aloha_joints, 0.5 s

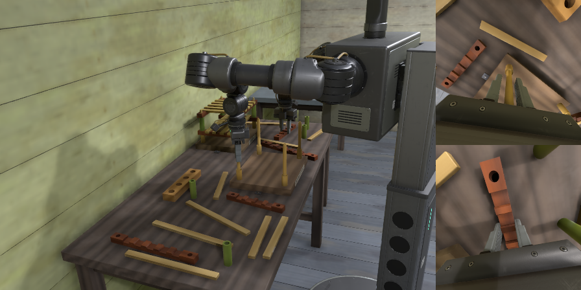R joints 83 34 -123 52 -56 17 20, 606 -450 15, 0 0 -100, -100 -9 0, 28. L joints 96 22 -113 109 -69 -1 37, 471 158 124, -1 0 -100, 65 -76 0, 28. Torso joints 766. Base. Camera -342 1257 715, 59 -72 -37, -78 -62 -6
[1.669, 0.378, -1.969, 1.906, -1.197, -0.022, 0.638, 0.26, 1.446, 0.587, -2.152, 0.900, -0.979, 0.296, 0.345, 0.25, 0.766, 0.000, 0.000, 0.000]

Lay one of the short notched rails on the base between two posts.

[1.886, 0.390, -1.963, 1.994, -1.206, 0.165, 0.701, 0.26, 1.569, 0.642, -2.084, 1.189, -1.091, 0.182, 0.501, 0.00, 0.764, 0.000, 0.000, -0.001]
